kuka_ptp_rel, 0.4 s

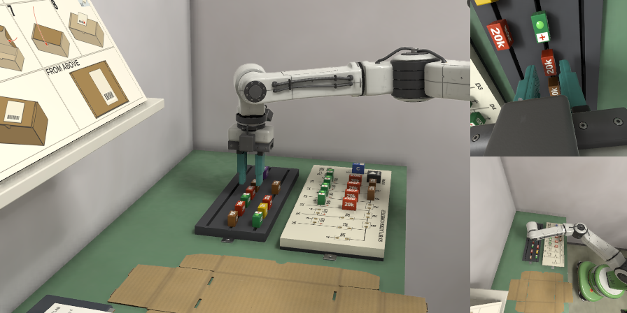R joints 51 85 -93 69 86 -86 -72, 935 -256 41, 0 0 -100, 100 0 0, 29. Torso joints 364. Base. Camera 615 1076 530, 25 -92 -30, -97 -26 0

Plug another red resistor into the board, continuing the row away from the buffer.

PTP_REL {A1 -0.29, A2 -0.91, A3 -0.32, A4 -0.70, A5 -0.68, A6 0.68, A7 -0.31}
